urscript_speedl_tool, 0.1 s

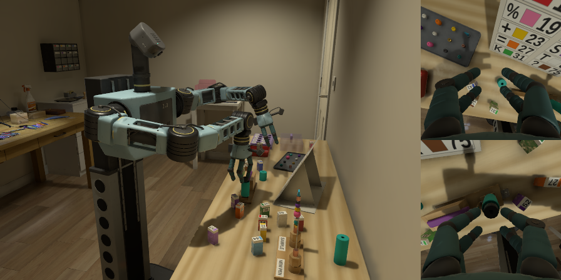R 114 479 1122, 0 100 0, -54 0 -84, 32, tips 19 -24 131, 19 24 132, -19 24 131, -19 -24 131. L 270 403 1339, 35 94 -3, -10 0 -99, 34, tips 19 25 131, 19 -25 131, -19 -25 131, -19 25 131. Base. Camera 575, 0 28 96, 100 1 0

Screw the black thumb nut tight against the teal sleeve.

speedl(in_tool([0.000, 0.000, 0.000, 0.00, 0.00, 0.00]), a=5) # right
rq_move(183) # right
set_thumb([0.000, 0.000, 0.000]) # right
set_index([0.000, 0.000, 0.000]) # right
set_middle([0.000, 0.000, 0.000]) # right
set_ring([0.000, 0.000, 0.000]) # right
speedl(in_tool([0.000, 0.000, 0.000, 0.00, 0.00, 0.00]), a=5) # left
rq_move(178) # left
set_thumb([0.000, 0.000, 0.000]) # left
set_index([0.000, 0.000, 0.000]) # left
set_middle([0.000, 0.000, 0.000]) # left
set_ring([0.000, 0.000, 0.000]) # left
set_base([0.000, 0.000, 0.00])
